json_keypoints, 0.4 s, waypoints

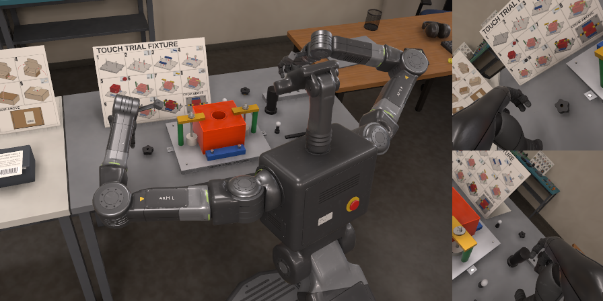R 458 -249 212, 0 0 -100, 100 0 0, 40, tips 15 9 116, 15 84 116, 6 44 74, -9 40 66, -22 39 59. L 561 334 123, -1 0 -100, -99 16 1, 61, tips 15 -9 125, 24 -85 125, 6 -84 126, -10 -41 66, -22 -40 59. Base. Camera -542 700 1084, 61 -42 -67, -54 -84 4
{"right": {"points": [458.5, -249.2, 331.5, 428.5, -248.8, 211.5, 488.4, -249.0, 211.5], "thumb": [15.3, 9.0, 115.5], "index": [15.2, 84.3, 116.4], "middle": [6.2, 43.8, 73.9], "ring": [-9.5, 39.9, 65.9], "little": [-21.6, 39.3, 59.1]}, "left": {"points": [561.9, 333.0, 243.2, 521.4, 340.0, 123.5, 601.0, 327.1, 122.9], "thumb": [15.0, -8.8, 124.8], "index": [23.7, -84.7, 125.1], "middle": [5.8, -84.2, 125.7], "ring": [-10.0, -40.7, 66.4], "little": [-21.7, -39.6, 59.1]}, "base": [0.0, 0.0, 0.000]}

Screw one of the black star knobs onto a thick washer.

{"right": {"points": [458.3, -249.5, 331.6, 428.4, -249.1, 211.6, 488.1, -249.3, 211.6], "thumb": [15.2, 9.0, 115.5], "index": [14.7, 83.5, 116.6], "middle": [6.3, 43.8, 73.5], "ring": [-9.5, 39.9, 66.0], "little": [-21.3, 39.2, 58.3]}, "left": {"points": [584.8, 263.3, 173.1, 550.1, 284.1, 53.3, 618.7, 242.5, 53.0], "thumb": [15.1, -8.2, 124.8], "middle": [5.8, -83.6, 125.7], "little": [-21.7, -39.7, 59.1]}, "base": [-0.1, 0.0, -0.001]}
